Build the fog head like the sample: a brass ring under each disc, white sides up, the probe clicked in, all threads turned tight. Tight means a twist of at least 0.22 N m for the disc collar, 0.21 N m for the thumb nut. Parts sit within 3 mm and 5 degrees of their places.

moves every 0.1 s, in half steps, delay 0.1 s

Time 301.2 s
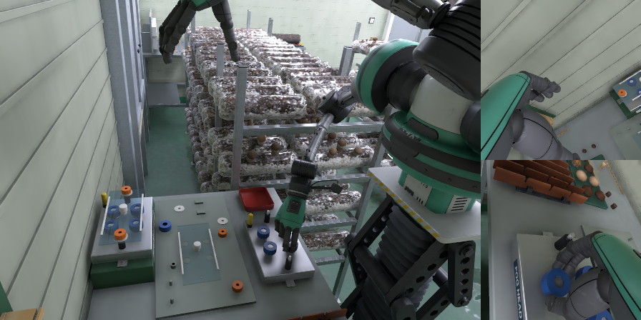C529 R548667429501600500438500422031t514523624i524568625m506568625r490542557l478542551e599597522 L485529397501600500597499522096t515512623i521394624m504394625r487393622l472396602e567511345

R498498502500618502500i499495499m500494498r500501499
R498498502502618500500
R498498502502618500500e621552340
R498498502502600500500e571534368
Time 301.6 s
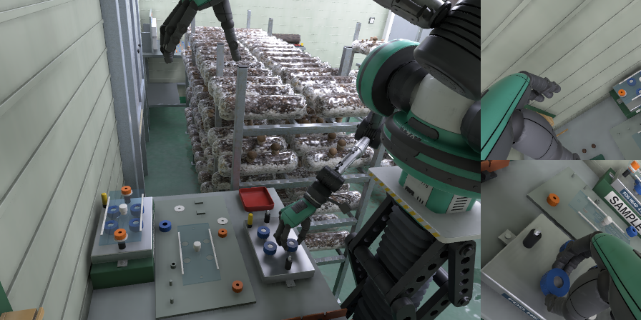C529 R548666430500600499400500493031t515523624i524569625m506568625r490542556l478542551e630611495 L486529396501600500597499522096t515512623i521394624m504394625r487393622l472396602e567511345

R498498502502558500500
hold
R498498502502504500500
hold
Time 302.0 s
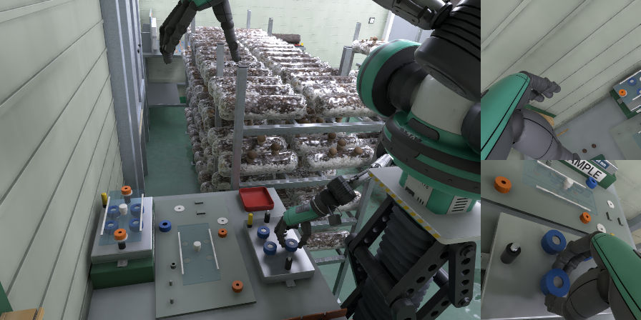C529 R548666430500600499402500518031t515523624i524568625m506568625r490542556l478542551e634613486 L485529396501600500597499522096t515512623i521394624m504394625r487393622l472396602e567511345

R498498500
R498498500502482500500t500509498i500496499m500497499
R498498500502440500500t500501500i500499500m500499500e457484587
R498498498500402502500t500499500i500501500m500501500
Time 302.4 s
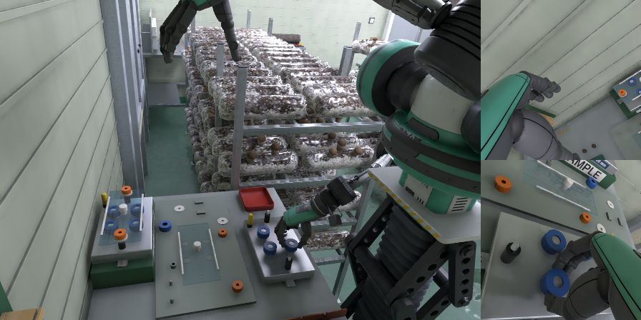C529 R548666430500600500400500501032t516522624i524569625m506569625r490542556l478542551e630612493 L486529396501600500597499522096t515512623i521394624m504394625r487393622l472396602e567511345

R500498498498384502500t500499500i500502500m500502500
R502500498500382500500t500499500i500503500m500502500
R502500498500382500500t499498500i500503500m500503500
R502500498500386500500t499497500i500503500m500503500
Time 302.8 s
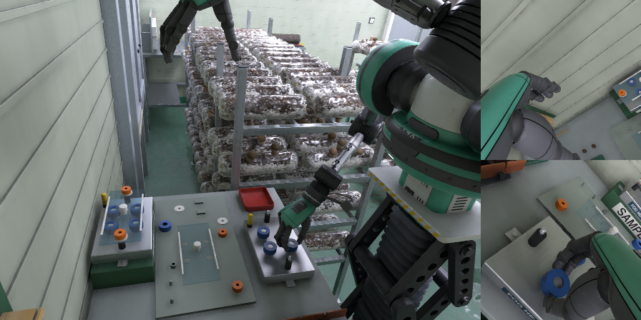C529 R548667429499600500424500435036t516520624i524571625m506571625r490543556l478542551e603599520 L485529397501600500597499522096t515512623i521394624m504394625r487393622l472396602e567511345

R500498502500396498500
R498498504500404498500t499500500m500502500r500499502l500499501
R500500504498404500500i500501500r500499504l500500503
R500500502498400500500l500499504
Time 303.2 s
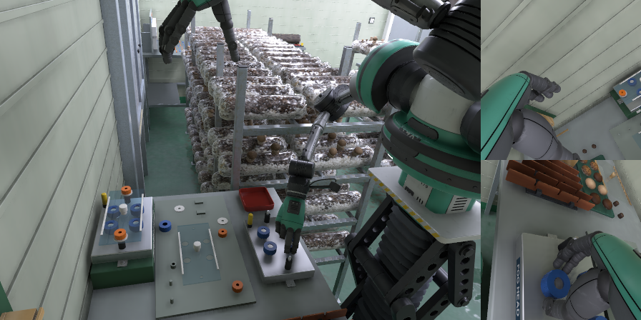C529 R548666430499600501496501400041t515518624i524574625m506574625r490542558l478541552e580588524 L485529396501600500597499522096t515512623i521394624m504394625r487393622l472396602e567511345

R502498500498394500500m500501500r500499506
R502498496498388498500l501497504
R502498496500382498500r500499505l501498503
R500498496500380500500r500500502l501499503
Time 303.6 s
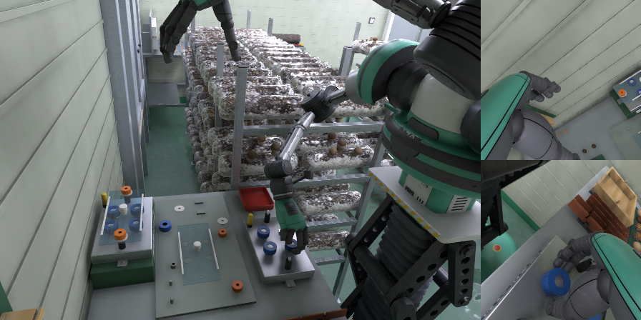C529 R548666430500600500559500419041t515519624i524574625m506575625r490540564l478539557e568592514 L486529396501600500597499522096t515512623i521394624m504394625r487393622l472396602e567511345

R500498498500382500500r500500502
R502498500500382500500l500500502
R502498500502406500500l500500501
R500498500502450498500
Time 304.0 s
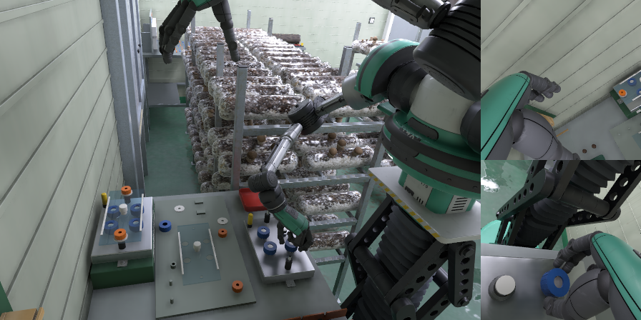C529 R548666430500600499599500489041t515519624i524574625m506575625r490540566l479539559e557596499 L485529396501600500597499522096t515512623i521394624m504394625r487393622l472396602e567511345

hold
R502500500
hold
hold
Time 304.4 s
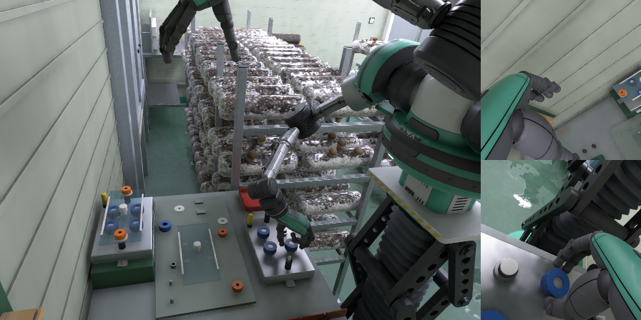C529 R548666430501600500600499501041t515519624i524574625m506575625r490540566l479539560e556596497 L485529396501600500597499522096t515512623i521394624m504394625r487393622l472396602e567511345

R500500498t500503500i500498500m500497500
R500500498500502500500t500505500i500495500m500495500
Rt500505500m500495500
R500500500500502500500t499500500i500495500m500495500
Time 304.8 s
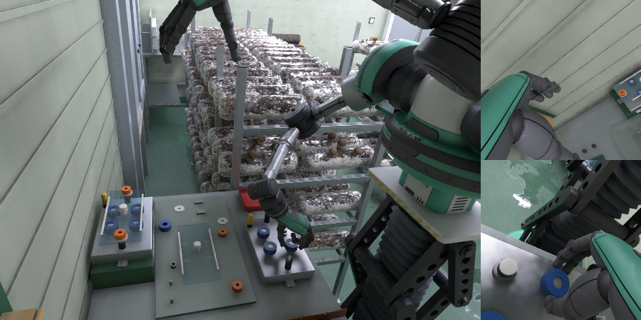C529 R548666429501600500600499500034t515522625i524570625m506570625r490540566l479539560e556596497 L485529396501600500597499522096t515512623i521394624m504394625r487393622l472396602e567511345

R500500500500504500500t500499500i500495500m500495500
R500500500500512500500t500506499i499498500m500498499r500500499
R500500500500548500500t501513497i499497499m500497498r500500497l500501498
R500500500500588500500t502517496i499495498m500495497l501500497
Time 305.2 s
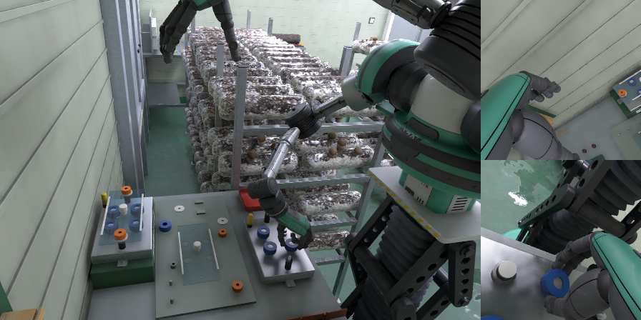C529 R548666429501600500599499486032t515522624i524569626m506569625r490540565l479539559e558596500 L486529396501600500597499522096t515512623i521394624m504394625r487393622l472396602e567511345

R500500500500610500500i499494498m500495498r500500497l501500497
R502500500500614500500t502515497i499493498m500494498r500500497l501501498
R502500500500616500500r500500497l501500498
R502500500500616500500r500500497l500500498
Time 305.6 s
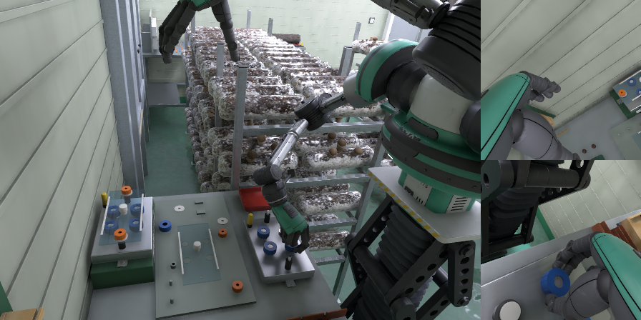C529 R548667430500600501559500419030t514524624i524569625m506569625r490540561l479540556e570593515 L485529396501600500597499522096t515512623i521394624m504394625r487393622l472396602e567511345

R500500500498610500500
R502500500498604500500r500501497l500500498e561482542
R502498500498600500500
R502498498498598500500t503514497r500501498l500501498e581520512
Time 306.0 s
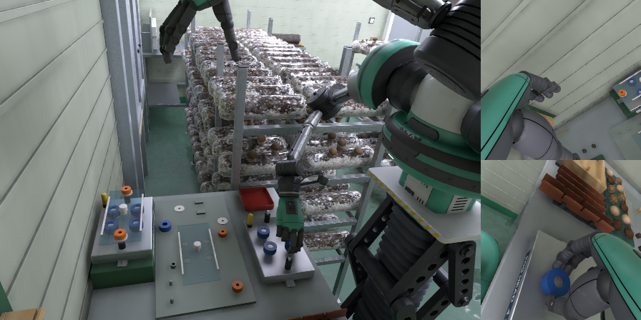C529 R548667430500600500478500402030t514524624i524570625m506569625r490541558l479540553e583589524 L485529396501600500597499522096t515512623i521394624m504394625r487393622l472396602e567511345

R502498496500598500500
R500498496500606500500r499501498e636574461
R498498498500614502500
R498498500500618502500t504515497i499494499m500495499l500501499
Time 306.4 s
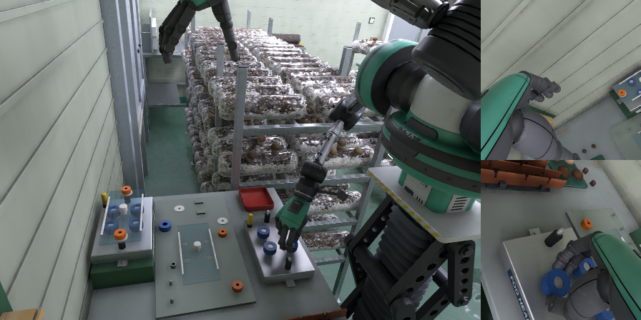C529 R548667430500600499417500444031t514523624i524569625m506568625r490542556l478541552e608601518 L485529397501600500597499522096t515512623i521394624m504394625r487393622l472396602e567511345

R498498502502618500500
R498498502502618500500e621552340
R498498500502602500500e569534368
R498498500502558500500
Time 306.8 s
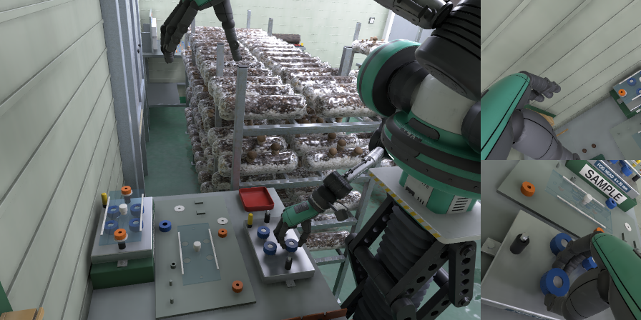C529 R549667429500600499401500515031t515523624i524569625m506568625r490542556l478541551e632612490 L486529396501600500597499522096t515512623i521394624m504394625r487393622l472396602e567511345

R498498500502520500500
hold
hold
R498498500502454500500t501509498i499496499m500497499r500501500
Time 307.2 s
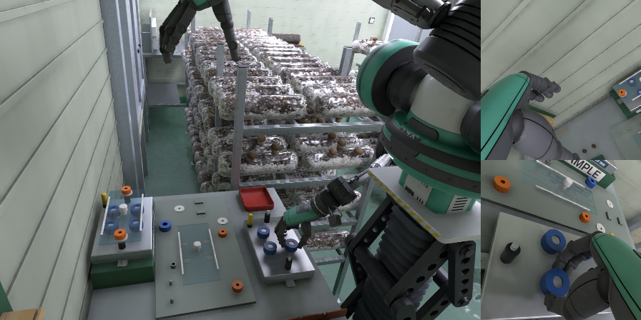C529 R549667430500600500401500516031t516523624i524569625m506568625r490542556l478541551e633613486 L486529396501600500597499522096t515512623i521394624m504394625r487393622l472396602e567511345

R498498498502406500500t500502500i500499500m500499500r500501500e430470628
R498498498500384500500t499499500i500501500m500501500r500499500
R500498496498382500500t499499500i500502500m500502500r500499500
R502500496498382500500t499498500i500502500m500503500
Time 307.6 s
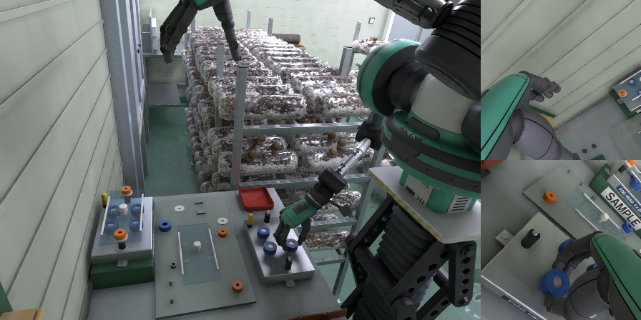C529 R548667429500600500414500448034t516521625i524570625m506570625r490541556l478541551e614604513 L485529397501600500597499522096t515512623i521394624m504394625r487393622l472396602e567511345

R502500498500384500500t499498500i500503500m500503500
R500500502500392500500t499497500i500503500m500503500
R498498504500402500500
R498500504500406500500t500499500m500502500r500499502l500499501
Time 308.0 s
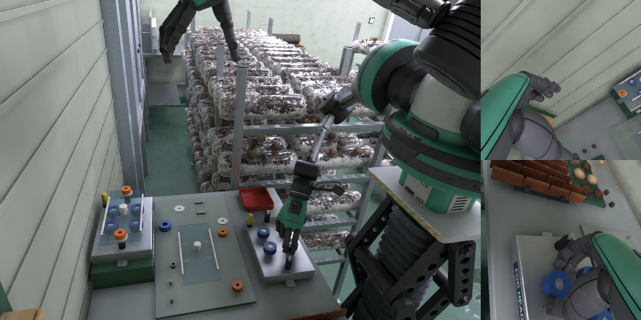C529 R548667429499600501475501403040t515518625i524574625m506573625r490541556l478541551e585589525 L485529396501600500597499522096t515512623i521394624m504394625r487393622l472396602e567511345

R500500502498402500500r500499503l500499503
R502500500498396498500t500501500r500499507
R502498498498390498500m501501500r500500506l501499506
R502498496498384500500l501499504
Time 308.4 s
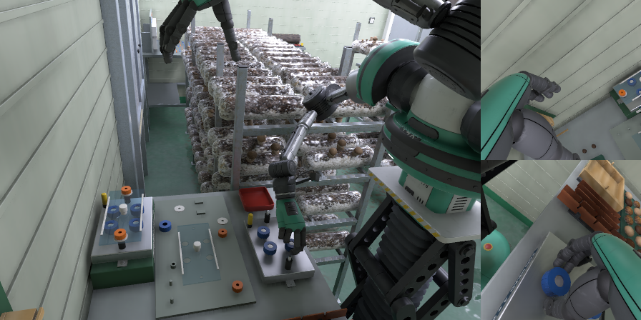C529 R548667430500600500554500416041t515519625i524574625m506575625r490540563l478540556e572590518 L485529396501600500597499522096t515512623i521394624m504394625r487393622l472396602e567511345

R502498496500382500500r500501503l500500503
R502498498502380500500r500500502l500500502
R500498500502380500500i500501500r500500502
R500498500502394500500
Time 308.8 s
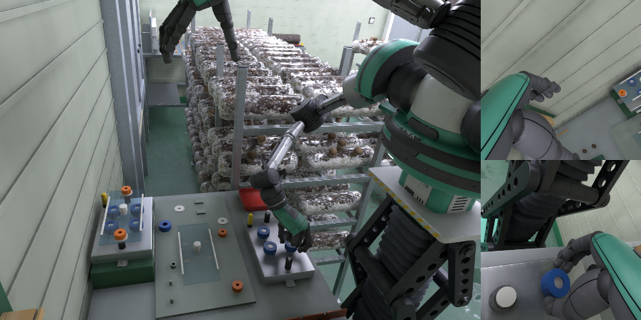C529 R548666430500600499596500473041t515519625i524574625m507575625r490540565l478540559e560595503 L485529396501600500597499522096t515512623i521394624m504394625r487393622l472396602e567511345

R500498498502436498500
hold
hold
hold
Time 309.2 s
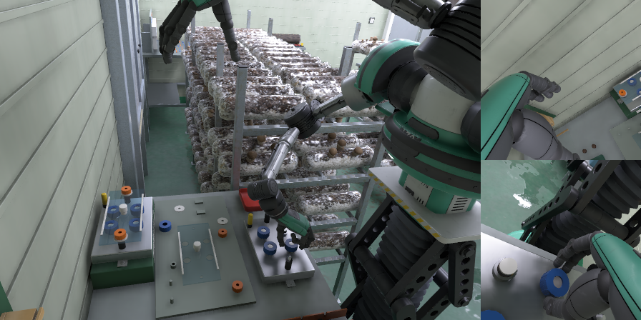C529 R548666429501600500600499501041t515519625i524575625m507575625r490541566l478539559e556596497 L485529396501600500597499522096t515512623i521394624m504394625r487393622l472396602e567511345

Rt500505500i500496500m500496500
R500502500500502500500t500506500i500491500m500495500
Rt500506500i500495500m500495500
R502500500500502500500t500500499i500495500m500495500
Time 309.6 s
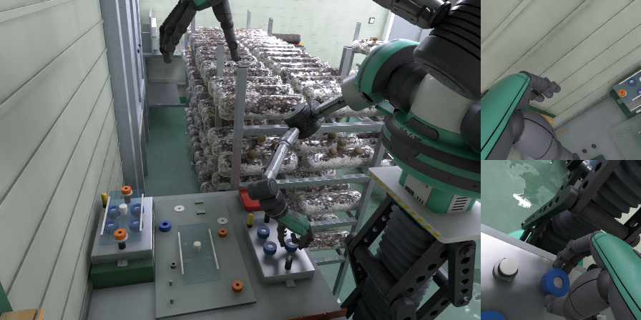C529 R548666430501600500600499500033t515522625i524570626m507571626r490541566l478539559e556596497 L485529396501600500597499522096t515512623i521394624m504394625r487393622l472396602e567511345

R502500500500504500500t500502500i500499500m500499500
R500500500500510500500t500508498i499496499m500498499r500500499
R500500500500548500500t501515497i499495499m499496498r500500497l501500498
R500500500500588500500t502517496i499493498m499494497
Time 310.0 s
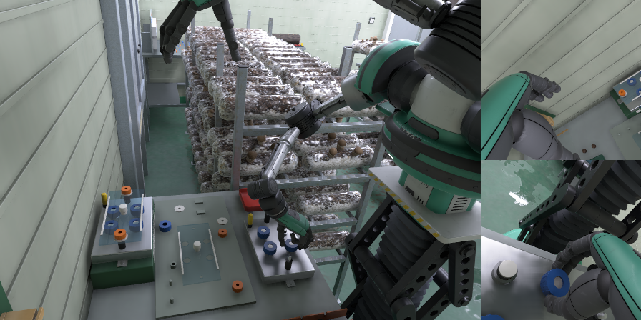C529 R548666430500600500597500477031t515523624i524569625m506570625r490541564l479539558e558596500 L485529396501600500597499522096t515512623i521394624m504394625r487393622l472396602e567511345

R502500500500610500500r500500497l501501497
R502500500498614500500i499492498m500494498r500500497
R502500500498616500500l500500498
R500500498500616500500r500500497l500500498
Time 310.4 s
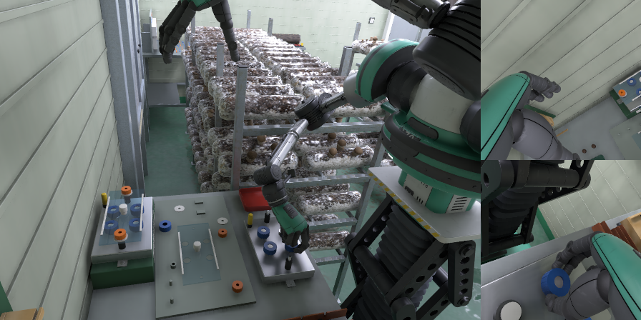C529 R548667430500600500558500419030t514524624i524568625m506569625r490541561l479540556e570592515 L485529396501600500597499522096t515512623i521394624m504394625r487393622l472396602e567511345

R500500498500610500500
R500500500498604500500r500501497l500501498e561482542
R500498500498598500500
R500498498498594500500r500501498l500501498e577520512
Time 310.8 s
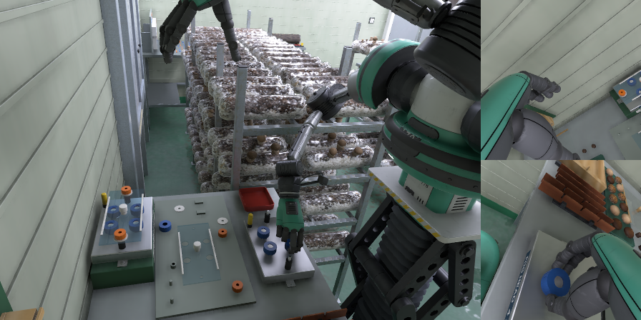C529 R548667430501600500487500401030t514524624i524569625m506570625r490541558l478541553e582589524 L485529396501600500597499522096t515512623i521394624m504394625r487393622l472396602e567511345

R500498496500594500500
R500498496500604500500t503515497r500501498l500501498
R498498498500612502500
R498498500502618502500
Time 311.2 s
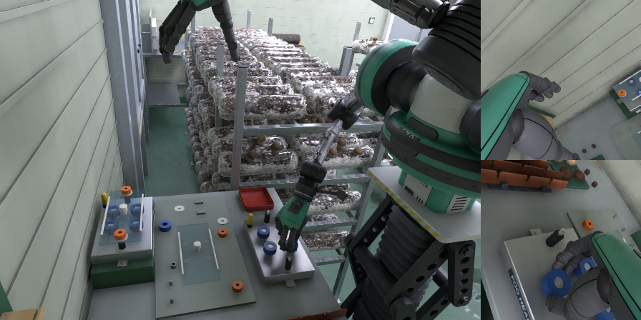C529 R548667430501600498418500442031t514523624i524568625m506569625r490542556l478542551e606600519 L485529397501600500597499522096t515512623i521394624m504394625r487393622l472396602e567511345

R498498502502618500500
R498498502502618500500
R498500502504604500500e582538357
R498498502504562500500
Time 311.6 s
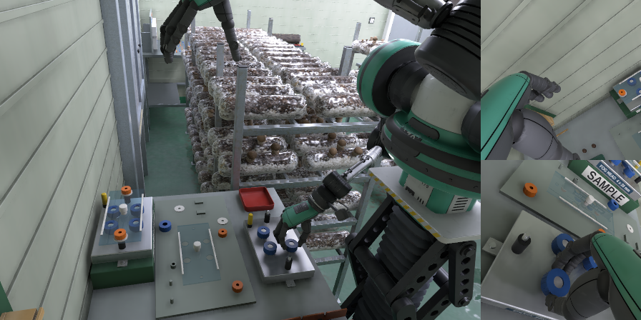C529 R549667429500600499400500509030t514523624i524568625m506569625r490542556l478542551e632612490 L486529396501600500597499522096t515512623i521394624m504394625r487393622l472396602e567511345

R498498502502524500500t505516496r499501500
hold
hold
R498498500502452502500t503510498i499495499m500497499e467488566
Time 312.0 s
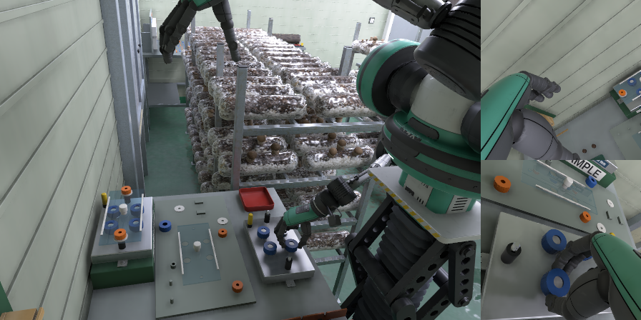C529 R548667429500600499401500517030t515523624i524568625m506569625r490543556l478542551e633613486 L486529396501600500597499522096t515512623i521394624m504394625r487393622l472396602e567511345

R498498500502406502500t500502500i500499500m500499500
R498498498500384500500t498499500i500501500m500501500
R500498496500382500500t497499500i500501500m500502500e359434642
R502498496500380500500t498499500i500502500m500503500
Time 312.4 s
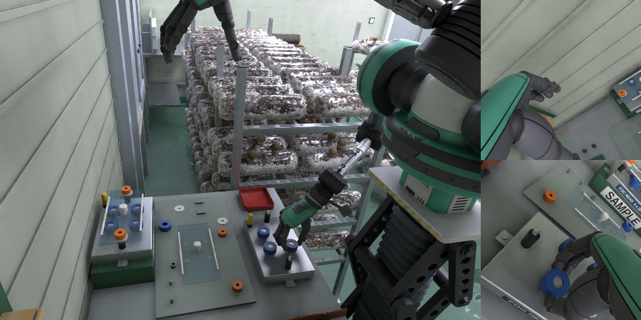C529 R548667429500600500414500449034t515521625i524569625m506570625r490543556l478542551e613604513 L486529397501600500597499522096t515512623i521394624m504394625r487393622l472396602e567511345

R502500500500382500500t498498500i500503500m500503500
R500500502498392500500t499497500i500504500m500503500
R498498504498400500500t499497499e389440518
R497498506500404500500
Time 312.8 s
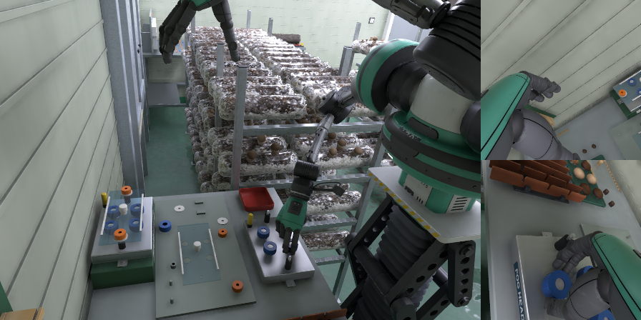C529 R548667429500600500483500401041t514518624i524574625m506574625r490543556l478542551e584589525 L485529396501600500597499522096t515512623i521394624m504394625r487393622l472396602e567511345

R500498504500402500500t501500500i500501500r500500503l500500502
R500498500498396500500t501501500r500498506l501498505
R500498498498388500500m500501500r500499504l501497505
R500498498498384500500i499501500r500498506l501498505
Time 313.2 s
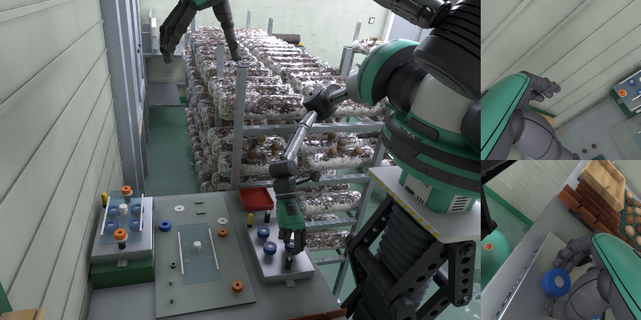C529 R548667430499600500554501416041t514518624i524574625m506574625r490541561l479540556e572590518 L485529396501600500597499522096t515512623i521394624m504394625r487393622l472396602e567511345

R502498498498382498500r500499505l500500503
R502498498500380498500r500499503l500500502
R500498498500380500500r500500502l500500502
R500496500500394500500
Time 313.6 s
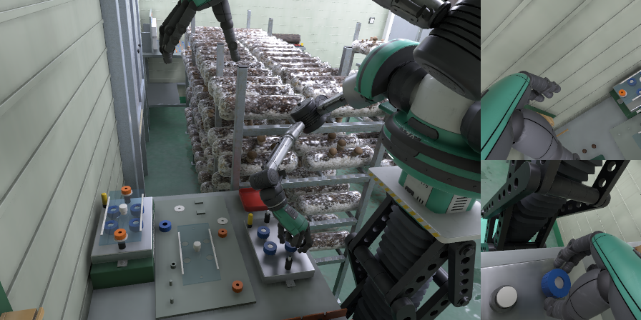C529 R548667430500600499599500483042t514518624i523575625m506575625r490540565l478539559e560596503 L485529396501600500597499522096t515512623i521394624m504394625r487393622l472396602e567511345

R500496500502436500500
R500498500502476500500
hold
hold
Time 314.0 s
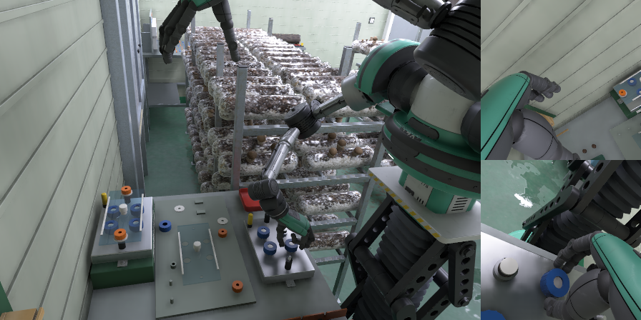C529 R548666430500600500600500501042t514518624i523575625m506575625r490540566l478539559e556596497 L485529396501600500597499522096t515512623i521394624m504394625r487393622l472396602e567511345

R500500500t501504500i500496500m500497500
R500500498500502500500t501509500i500495500m500491500
R500500498t501510500i500495500m500494500
R502500500500502500500t500499500i500495500m500496500
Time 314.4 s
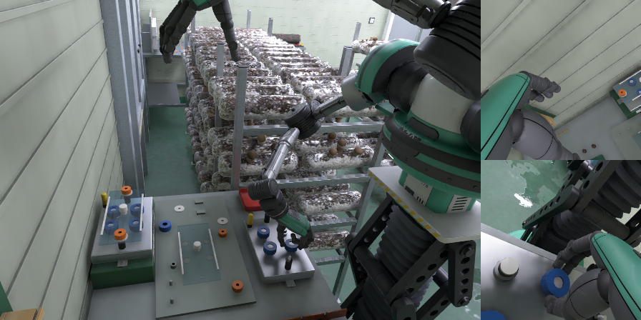C529 R548666429500600500600500500033t515522625i523571626m506570625r490540566l478539559e556596497 L485529396501600500597499522096t515512623i521394624m504394625r487393622l472396602e567511345

R502500500500504500500t500501500i500499500m500499500
R502500500500512500500t500507498i500497499m500497499r500500499
R500500500500548500500t501514497i500496498m500495498r500500497l501500498
R500502500498588498500t502517497i499494499m500493498
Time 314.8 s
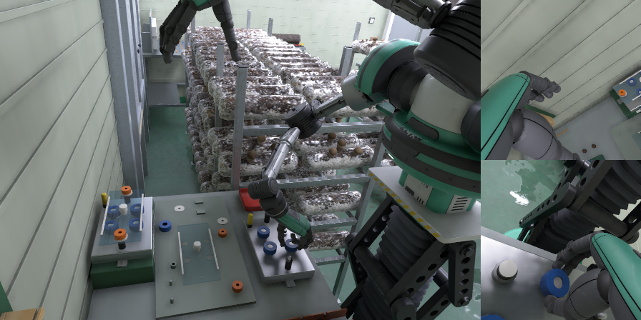C529 R548667429500600501597500477032t514522624i524569625m506569625r490540564l479540558e558596500 L485529396501600500597499522096t515512623i521394624m504394625r487393622l472396602e567511345

R500500500498610498500t503516497r500500497l501501497
R502500500500610498500r500500497
R502500500500586500500l501500498
R500500498498558500500t505515497r500500497l500500498
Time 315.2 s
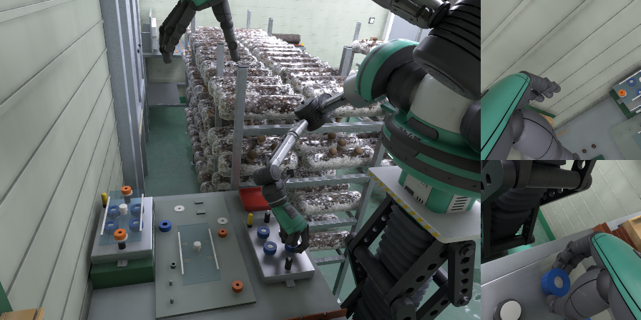C529 R548667430501600500565500424031t511523624i524568625m506570625r490540561l479540556e569593514 L486529397501600500597499522096t515512623i521394624m504394625r487393622l472396602e567511345

R500500498500500500500t507515497m499492497l500500498
hold
Rt508515496r500501497l500501498
hold
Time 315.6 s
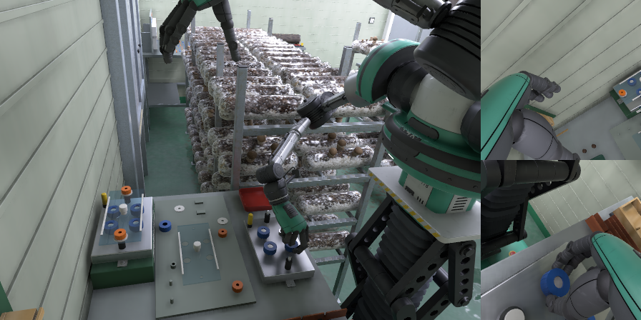C529 R548667430501600501566500425031t514523624i524569626m506569625r490540559l478541554e569593513 L485529396501600500597499522096t515512623i521394624m504394625r487393622l472396602e567511345

hold
Rt505514497m500494498l500500499
R502498500500498500500t502507499i500497499m500497499
R502498500500492500500t501500500i500501500m501500500r500500501l500500501
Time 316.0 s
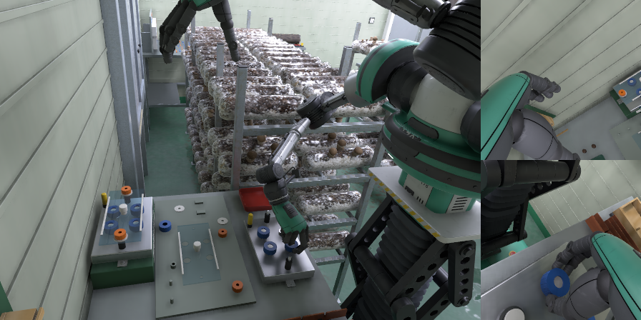C529 R548667430501600500567500426032t514522624i524569625m505569625r490541557l478541552e569594513 L485529396501600500597499522096t515512623i521394624m504394625r487393622l472396602e567511345

R502500500500466500500t500499500m500501500l500500501
R502500500500438500500t500499500i500502500m500502500
R500498500500422500500t500499500i500503500m500502500
R498498500500424502500t500498500i500504500m500504500
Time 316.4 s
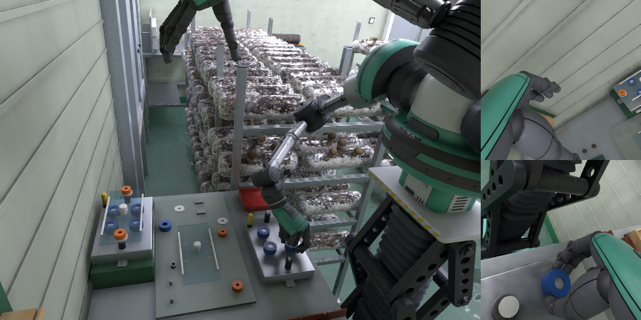C529 R548667430501600500589499454036t514520624i524571625m506571625r490541558l478541553e563596506 L486529396501600500597499522096t515512623i521394624m504394625r487393622l472396602e567511345

R498498500502450502500t500495500i500506500m500505500r500500502l501499502
Rt501497500i500504500r500498503l501499504
Rr500499506l500500503
Rl500500503
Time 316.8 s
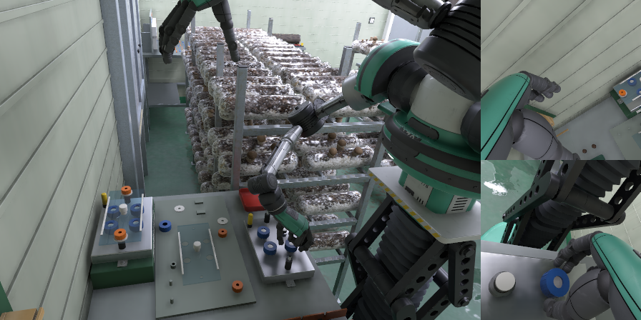C529 R548666430500600501597500475044t515517624i524576626m506576625r490540562l478540556e560596502 L485529396501600500597499522096t515512623i521394624m504394625r487393622l472396602e567511345

hold
Rm501500500r500500502
R500500498t500506500i500494500m501495500r500500502l501499502
R502502498t500512500i500489500m500489500
Rt501508499i500496499m500496499r500501500
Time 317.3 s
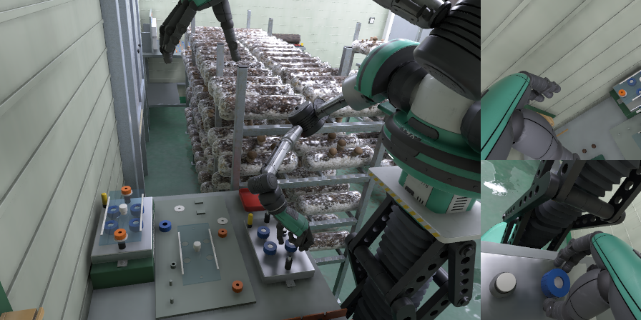C529 R548667430500600501597500474035t515521624i524571626m506571625r490540566l479539559e560597502 L485529396501600500597499522096t515512623i521394624m504394625r487393622l472396602e567511345

R502500500t502519495i499492497m499493497r500500497l500500498
Rt503531490i498488496m499488495
Rt503533488i498486496m499486495r500500497l501500497
Rt503533488i498484496m500485495r500500497l501501498
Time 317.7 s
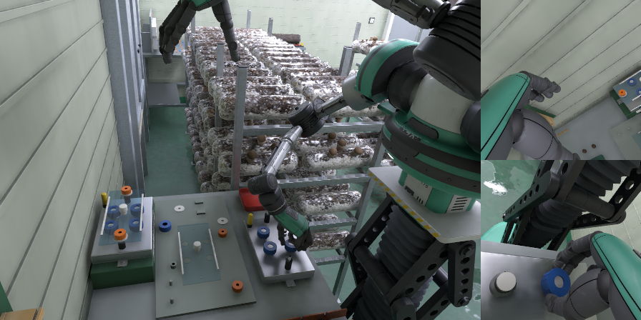C529 R548667430500600501597500474030t515524624i524569624m505569624r490540563l479540557e560597502 L485529396501600500597499522096t515512623i521394624m504394625r487393622l472396602e567511345

Rt503533488m500484495r500500497l501501498
R504498499500508500500r500500497l500500498
R502498498500518498500m500485494r500500497l500500498
R502500498498524498500
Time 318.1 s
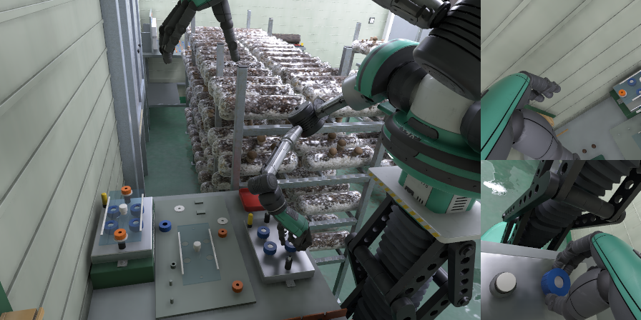C529 R548667430500600501595500469029t514524624i524568625m506569625r490540560l479540554e561597503 L485529396501600500597499522096t515512623i521394624m504394625r487393622l472396602e567511345

R502500498498526500500t505534487r500501498l500501498
R502498498500528500500
R502498496500530500500
R502498496500530500500t509534488m499484494r499501498l500501498
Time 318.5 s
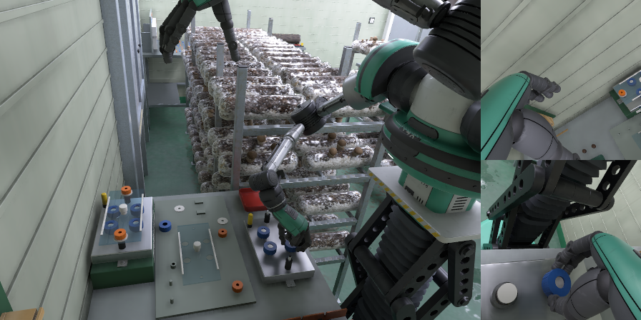C529 R548667430500600501589500454029t510524624i524567625m506569625r490541558l479541552e564596507 L485529396501600500597499522096t515512623i521394624m504394625r487393622l472396602e567511345

R500498496498528500500
R500498496498524500500t511533488i497487496r500501499
R500498496500518500500t512531489i497488496m500486494r500502499
R500498496500514500500t512529490i498489497m500486495
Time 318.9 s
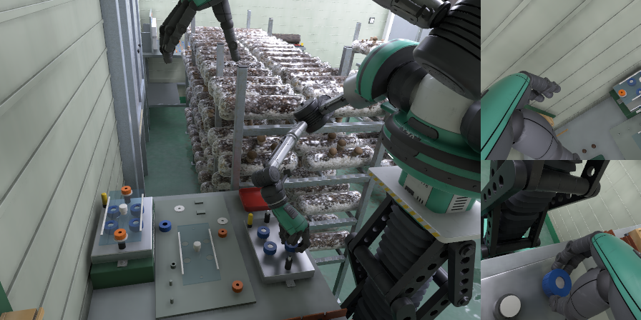C529 R548667430501600501579500438029t509524624i524567625m506569625r490542556l478542551e566595510 L485529396501600500597499522096t515512623i521394624m504394625r487393622l472396602e567511345

R500498496500512500500i498489497
R500498496498512500500t512529491m500487495
R500498496498512500500t513528491
R500498496500512500500i497490497
